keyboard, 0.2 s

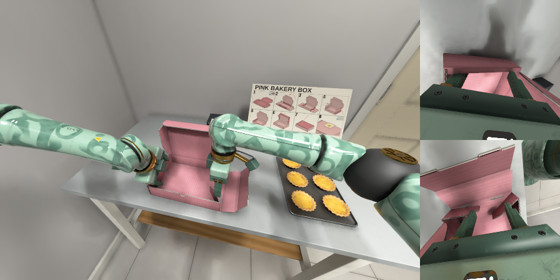R 34 401 283, -2 100 -5, -27 -6 -96, 62. L -178 412 350, 10 87 48, 15 -49 86, 81. Base. Head 12 37. Camera 457, 0 61 80, 100 0 0

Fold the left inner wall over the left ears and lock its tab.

R> r1 L> f3 k1 x3
